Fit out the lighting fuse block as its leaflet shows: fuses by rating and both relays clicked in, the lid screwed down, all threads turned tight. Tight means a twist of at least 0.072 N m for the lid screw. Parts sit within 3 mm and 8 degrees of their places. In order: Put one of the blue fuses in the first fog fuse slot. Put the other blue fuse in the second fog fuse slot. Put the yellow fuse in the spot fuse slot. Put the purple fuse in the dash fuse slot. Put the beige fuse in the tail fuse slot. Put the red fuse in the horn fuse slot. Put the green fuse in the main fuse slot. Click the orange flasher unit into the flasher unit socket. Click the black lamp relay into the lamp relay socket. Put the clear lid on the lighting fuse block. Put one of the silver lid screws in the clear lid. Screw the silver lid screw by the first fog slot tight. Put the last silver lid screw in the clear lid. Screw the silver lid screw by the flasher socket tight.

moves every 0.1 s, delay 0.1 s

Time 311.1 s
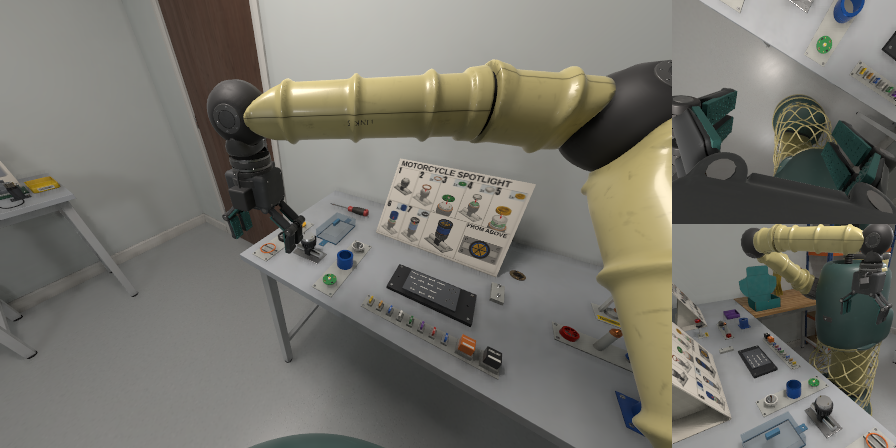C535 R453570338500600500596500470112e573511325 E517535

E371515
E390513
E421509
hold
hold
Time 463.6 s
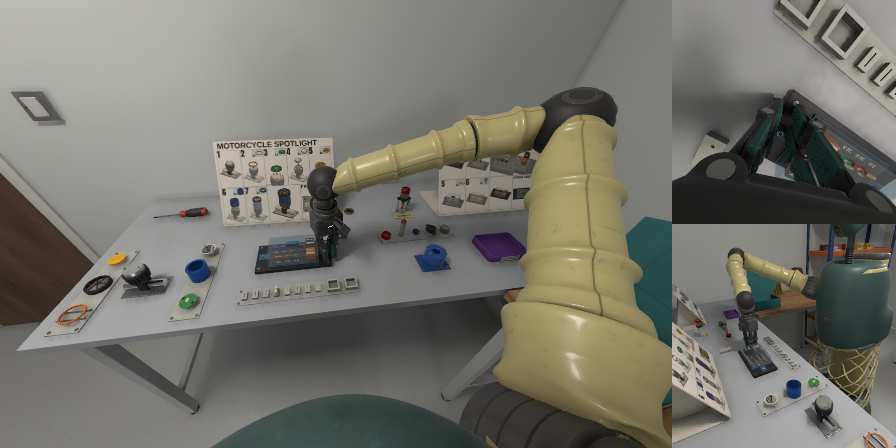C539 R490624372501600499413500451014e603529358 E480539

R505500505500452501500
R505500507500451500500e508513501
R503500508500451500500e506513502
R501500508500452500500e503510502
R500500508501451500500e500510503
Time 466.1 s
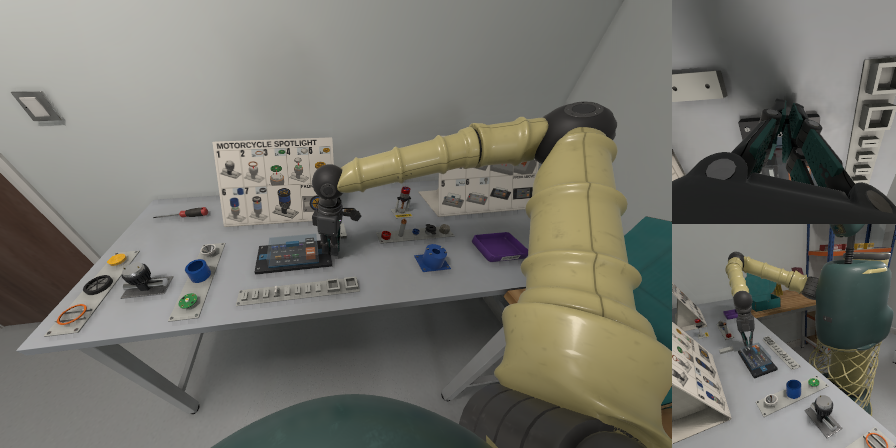C539 R492624374500600500467500406008e607534358 E480539

R494500494500548500500e491492501
R493500494500548500500
R493500496500542500500
R496500498500524500500
hold
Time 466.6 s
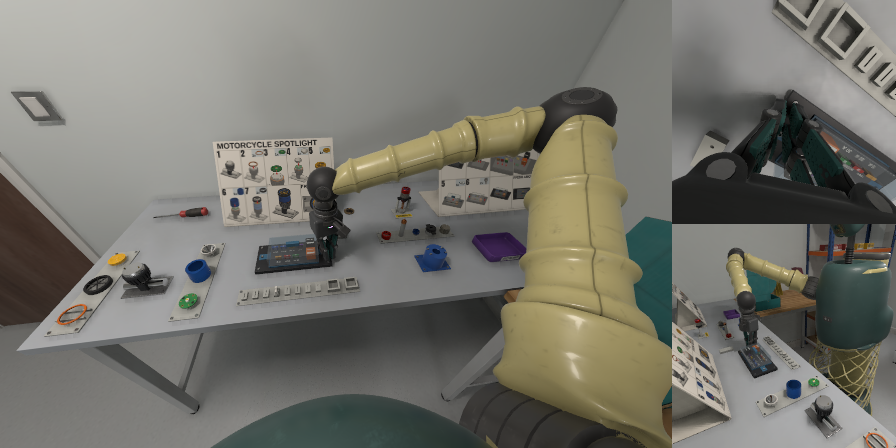C539 R489624371501600500408501461008e603529359 E480539

hold
R499500500500501500514
R500500500500499500506
R502500502500481500500
R504501503500461500500
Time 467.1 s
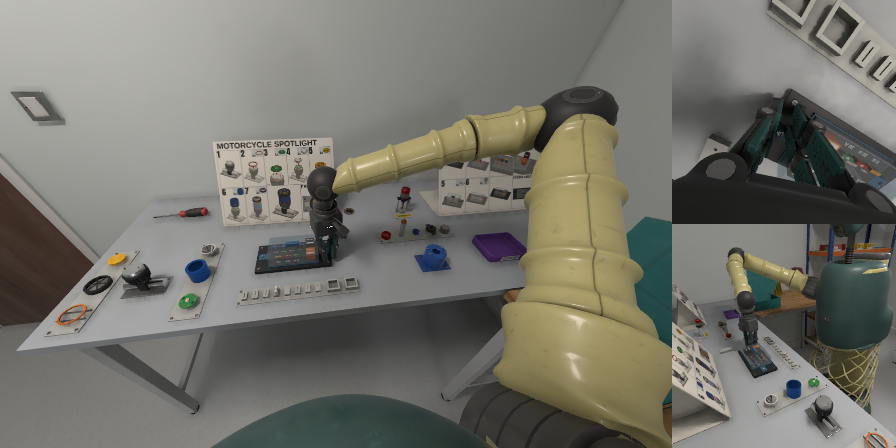C539 R489624372500600500409500459014e602528358 E480539

R506500505500453500504e509515501
R506500506500452500500
R504500507500452500500
R502500507500452500500
R501500508500451500500
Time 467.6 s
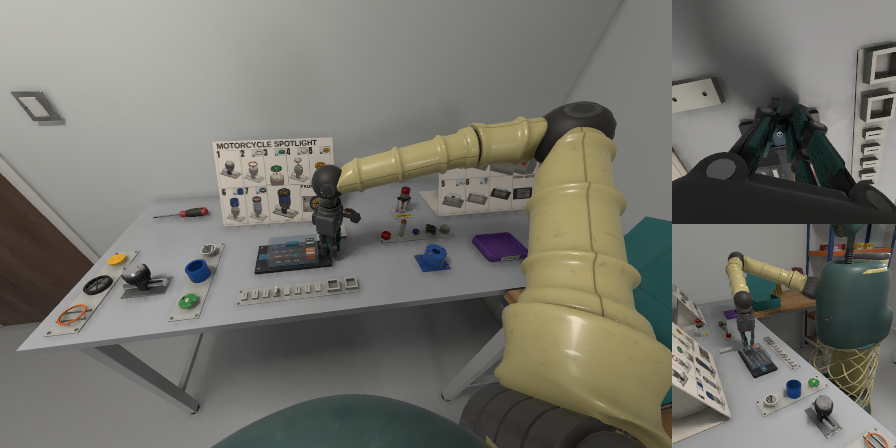C539 R492624375500600500475500403018e607534359 E480539

R499500508500452500500e500509503
R497500508500451500500e499510504
R496500507500451500496e498508504
R495500506500451500500e496508505
R494500506500449500500e495507505
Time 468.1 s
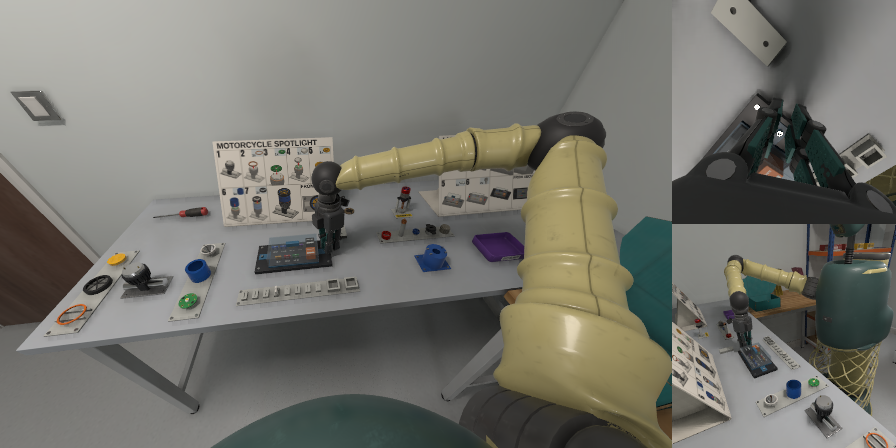C539 R491624379500600500563500422014e607539360 E480539

R492500504500449500500e494506505
R492500502500451500500e494506505
R494500502500467500500e496504504
R497500501501487500486
R502500498501513500500
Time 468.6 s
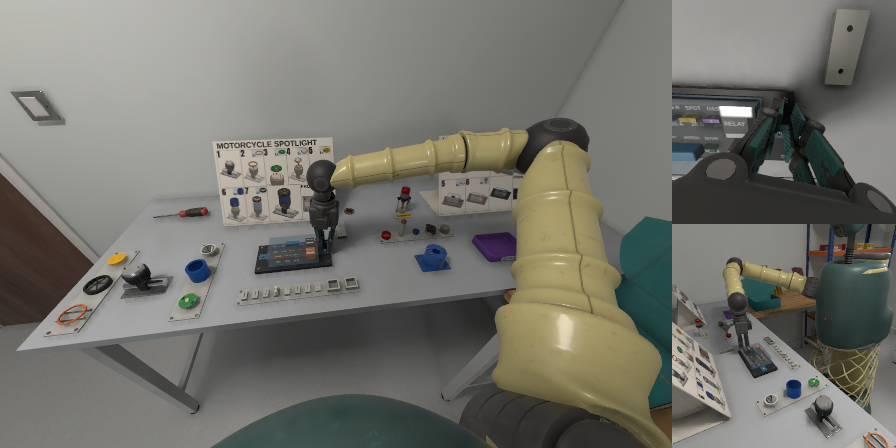C539 R488624381500600500599500489014e604542363 E480539

R506500497500537500500
R507500496500549500500
R507500494500552500500e505495495
R506500493499550500500e505495495
R504500492499550500500e502494496
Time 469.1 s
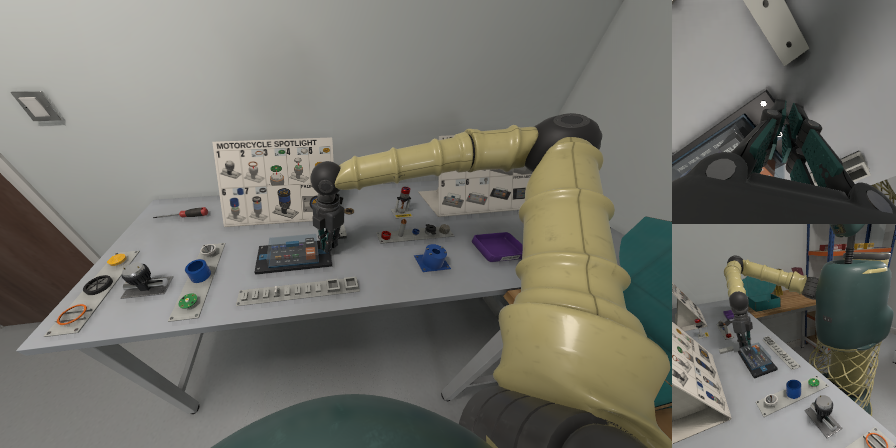C539 R491624379500600501566501425008e607540361 E480539

R503500492499550499500e501492497
R501500492499548499500e499493498
R499500491500548500500e498492498
R498500492500549500500e497491498
R496500492499548500500e495491499
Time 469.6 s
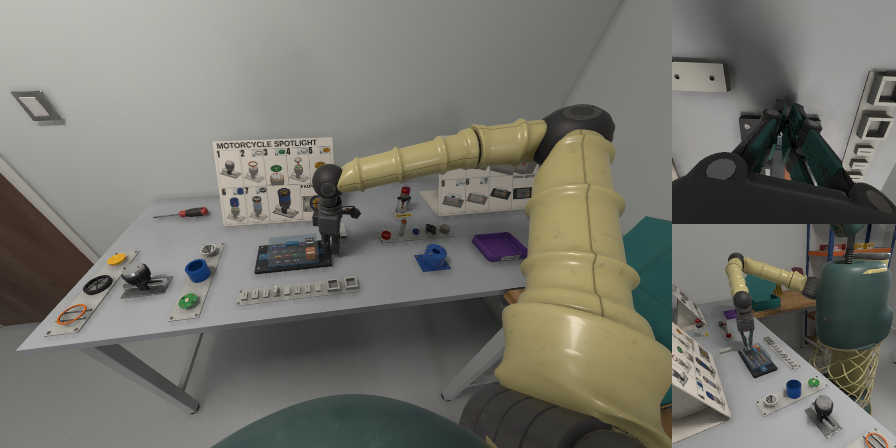C539 R492624375500600501479501402008e607536359 E480539

R495500493499549500500e493491500
R494500494500548500500e492489500
R493500495500548500500e491489500
R494500497500536500500
R497500499500517500515
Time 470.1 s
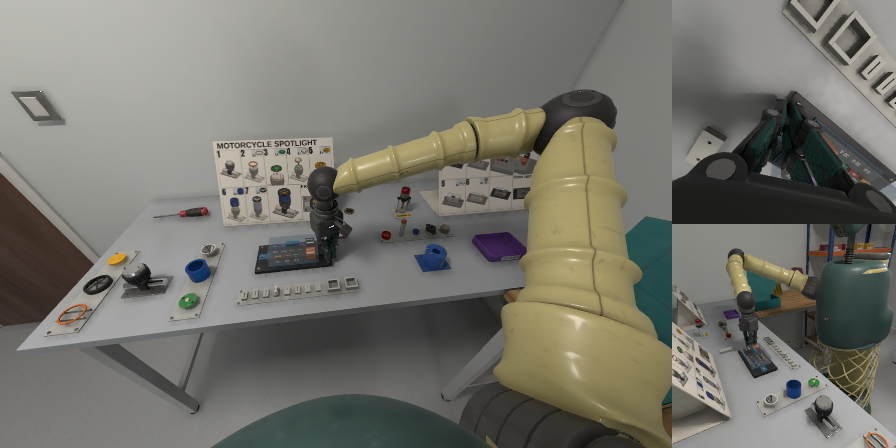C539 R489624371501600500410500456008e603530359 E480539

R501500501500492500507
R504500503500468500500
R505500504500455501504
R505500505500451500500
R505500507500451500500e509513501
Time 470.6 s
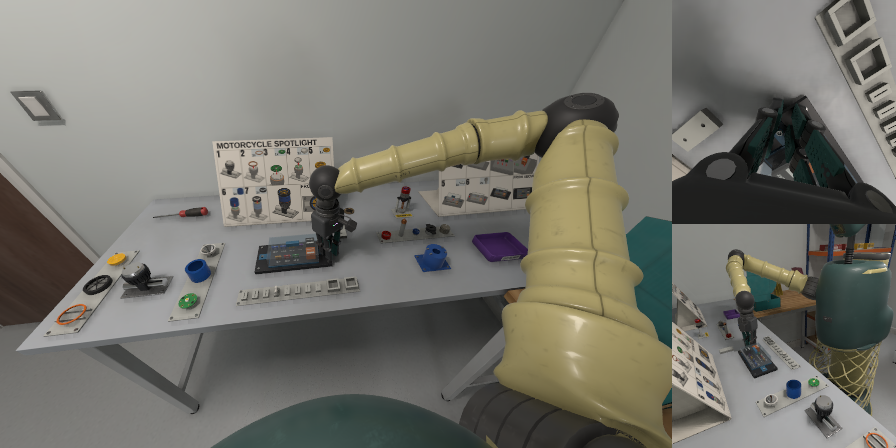C539 R491624373500600500436500423018e605531358 E480539

R503500508500452500500e506514502
R502500508500452500500e503510502
R500500508500452500500e501509503
R498500508500451500500e498510504
R497500507500452500496
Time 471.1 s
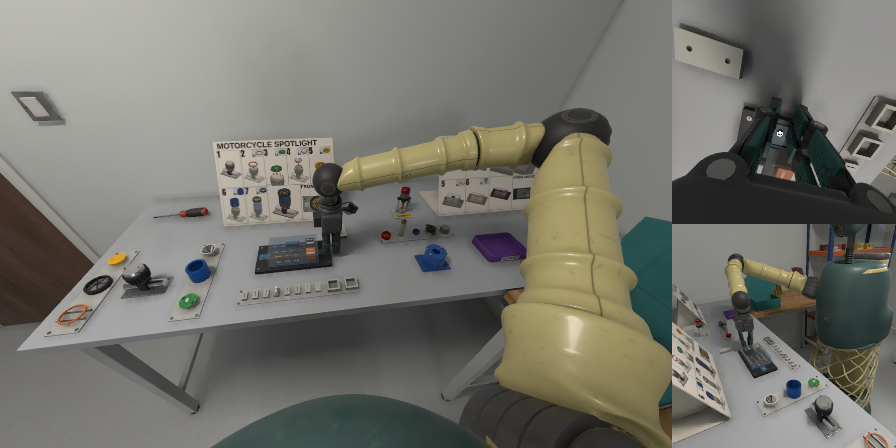C539 R492624377500600500523500403018e608537359 E480539

R495500506500451500500
R494500506500450500500
R492500505500449500500
R492500503500449500500e494508506
R493500502500459500500e496508505
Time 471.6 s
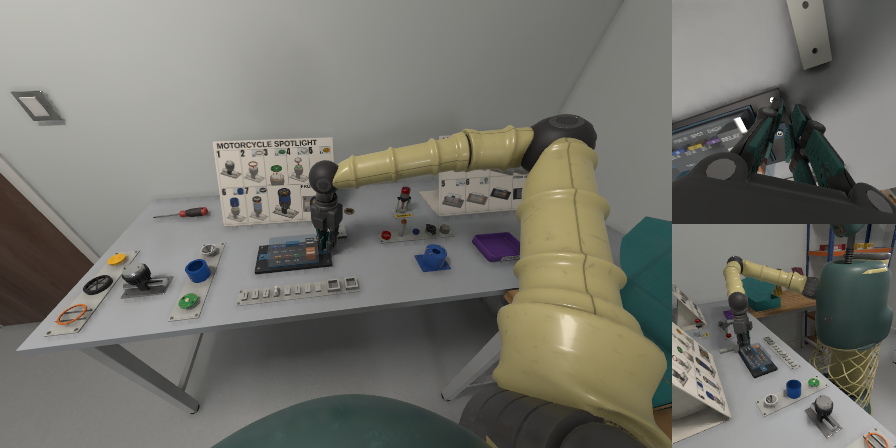C539 R489624380500600500593500463014e605540361 E480539

R496500501500479500500
R500500499500503500486
R504500497501528500500
R507500497501545500500
R507500495500551500500
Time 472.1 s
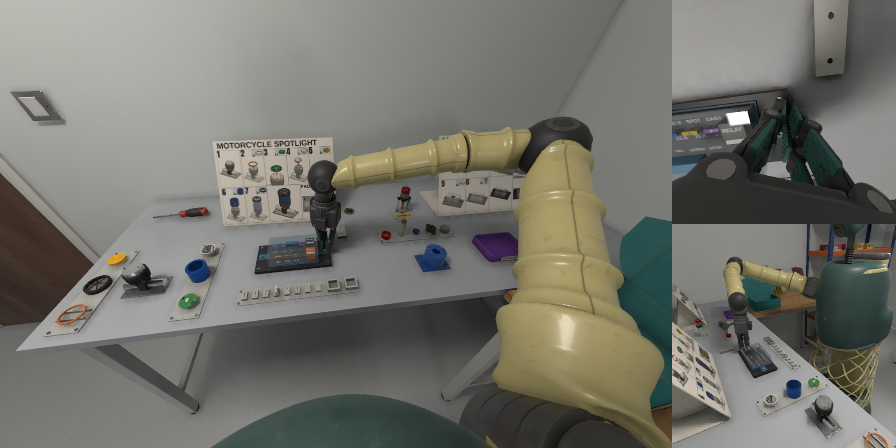C539 R489624381500600501593500463008e605541362 E480539

R506500494499551500500e504496496
R505500493499550500500e504496496
R503500492500549499500e501493497
R502500492500549499500
R500500492499549500500
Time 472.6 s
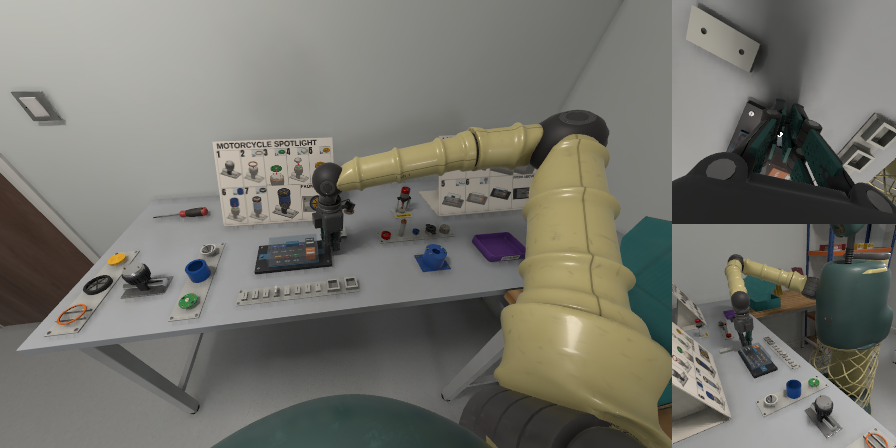C539 R492624377500600501522501403008e607538360 E480539

R499500492499548500500
R497500492500549500500
R496500492500549500500e495491499
R494500493500548500500e494494501
R493500495499548500500e492491501
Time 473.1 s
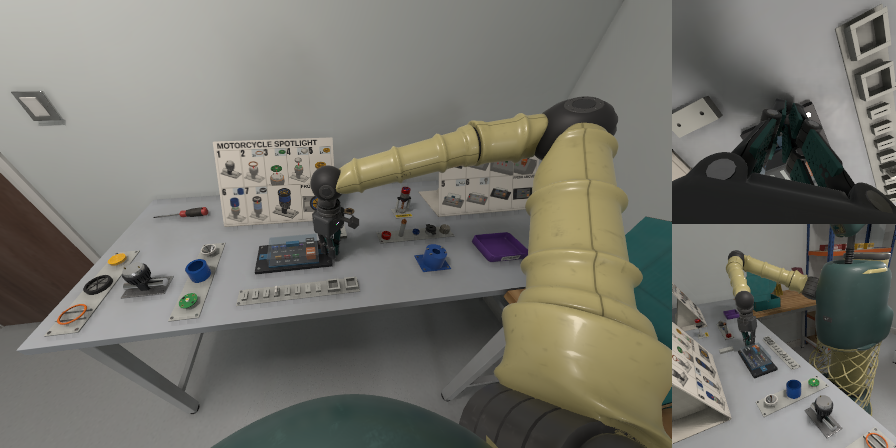C539 R491624373500600500436501423008e606532358 E480539

R494500496499542500500e492490500
R496500498500523500500
hold
R500500500500501500500
hold
